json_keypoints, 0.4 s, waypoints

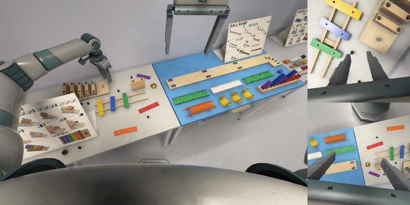R 511 -107 1268, 0 0 -100, 0 100 0, 128. L 681 325 921, 0 0 -100, 56 83 0, 44. Base. Head 1 58. Camera 125 3 1540, 52 1 -85, 2 -100 0
{"right": {"points": [511.3, -107.1, 1387.8, 511.1, -181.3, 1267.8, 511.1, -33.3, 1267.7]}, "left": {"points": [681.0, 324.6, 1041.3, 698.9, 351.9, 921.4, 663.1, 298.5, 921.2]}, "base": [0.0, 0.0, 0.000], "head": [0.021, 1.019]}

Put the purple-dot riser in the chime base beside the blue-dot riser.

{"right": {"points": [511.3, -108.1, 1387.7, 511.1, -182.1, 1267.7, 511.2, -34.1, 1267.8]}, "left": {"points": [710.4, 146.6, 1041.2, 740.3, 160.2, 921.4, 681.8, 133.6, 921.1]}, "base": [-0.1, -0.1, 0.000]}
